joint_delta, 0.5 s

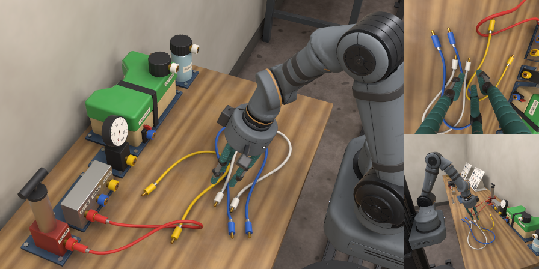R joints -90 108 15 130 20 26 -12, 403 94 69, 29 8 -95, 55 80 23, 36. Torso joints 676. Base. Camera 162 832 989, 26 -65 -71, -92 -38 1

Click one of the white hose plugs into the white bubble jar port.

R621250594394216645909510 B500500500
